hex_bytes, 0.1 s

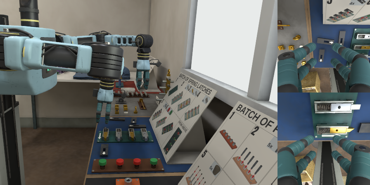R -141 337 901, -11 99 0, 10 1 -100, 36, tips 19 -27 131, 19 25 131, -19 25 131, -19 -25 131. L 27 229 1093, 0 100 0, 10 0 -99, 30, tips 18 23 131, 19 -23 131, -19 -23 131, -19 23 131. Base. Camera 419, 1 24 97, 100 -4 0

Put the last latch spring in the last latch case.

7F2800786800800800A76800800800800800800800800800800800800800800800800800800BA4800800800800800800800800800800800800800800800
